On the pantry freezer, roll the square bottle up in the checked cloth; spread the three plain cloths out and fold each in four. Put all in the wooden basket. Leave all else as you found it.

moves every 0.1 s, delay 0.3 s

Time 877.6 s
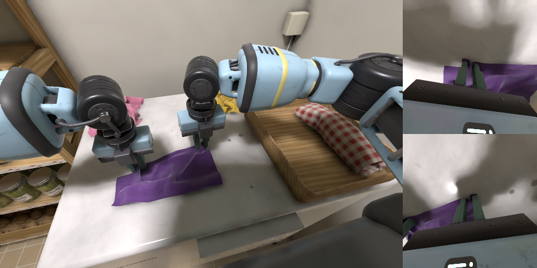C547 R500597324500600501595500530014e578540315 L459596306500600500596500526014e395534265

hold
hold
hold
hold
hold
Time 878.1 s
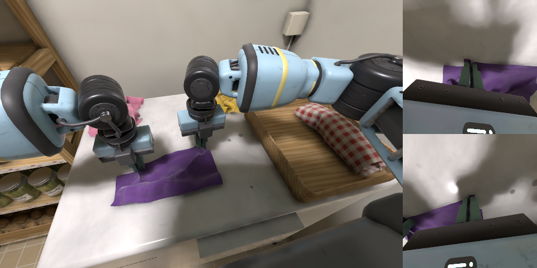C547 R500597324499600500595500530005e578540315 L459596306500600500596500526005e395534265

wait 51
R501504501500500499497 L499503500500500500497
hold
hold
hold
hold
R501497501500501500500 L498497500
R501489501500502500500 L499490501
R501479501500502499500 L499481502500499502500
R500473501501502499500 L499475503
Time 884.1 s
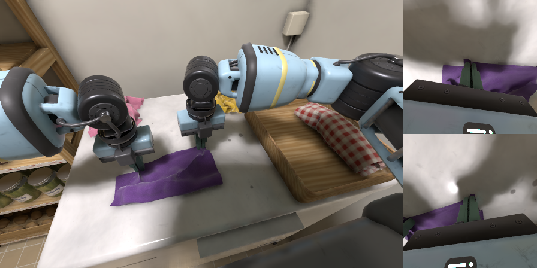C548 R500597324500600500595500530002e578540315 L460596306501600500596499526002e395534265

R500471503504501500500 L498472505503500502500
R500471504507501502500 L497472508507500502500
R499472505507500502500 L497472509508500502500
R499472505507500502500e502482498 L497472509507500502500
R499473506507500501500e502482497 L497472510506500502500
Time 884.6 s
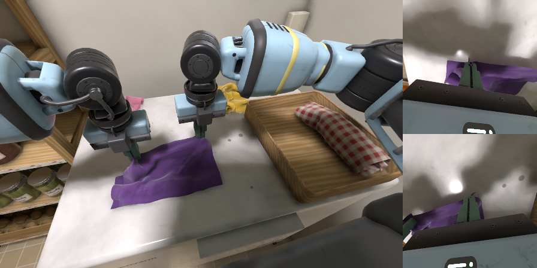C548 R500584325499600504596500527002e577535315 L459584308498600504596501527002e396528265

R499473506507500501500e501483497 L498473510506500502500
R499473506506500501500 L498474510506500502500
R498472506506500502500 L497472510507500502500
R498473506507500502500 L497472511507500502500e503481495
R498473507508500502500 L497473511507500502500e503482495
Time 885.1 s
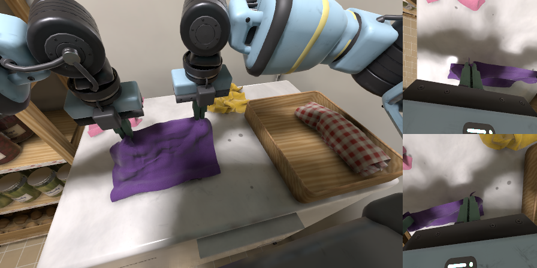C548 R499570327496599516596500527002e579526314 L458570312495599515596501527002e396520263

R498473507507500502500 L498473511507500502500
R498473508507500502500 L498473511507500502500
R498472509507500502500 L497473511508500502500
R498472509507500502500 L497473510508501502500
R498472508508500502500 L497472511508500503500
